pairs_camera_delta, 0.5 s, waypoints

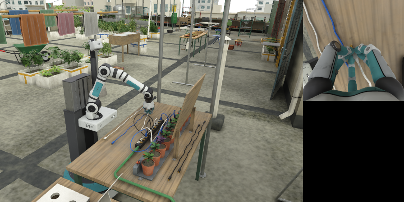R -27 105 2091, -1 70 71, -6 71 -70, 10, tips 0 -11 140, 12 0 145, 11 10 143, -11 5 141, -9 -4 144. Base. Camera 983, 3 -92 -40

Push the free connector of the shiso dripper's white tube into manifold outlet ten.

position x=+1 y=-18 z=-8 grip=+17 thumb thumb_x=+0 thumb_y=+19 thumb_z=-15 index index_x=-46 index_y=+7 index_z=-52 middle middle_x=-30 middle_y=-30 middle_z=-43 ring ring_x=+33 ring_y=-21 ring_z=-37 little little_x=+41 little_y=+17 little_z=-49 | base forward=+0 left=+0 turn_left=+0.0
